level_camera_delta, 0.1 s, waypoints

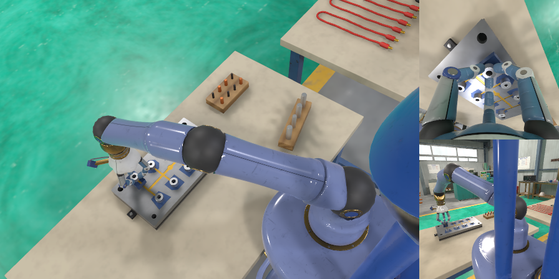R -339 1044 554, 0 100 -1, 33 1 94, 18, tips 0 -17 145, 15 9 144, -15 9 145. Base. Camera 1965, -9 84 54, 99 10 0

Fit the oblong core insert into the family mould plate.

R500511500500498500504t500528481i464481470m535479469 B500500500
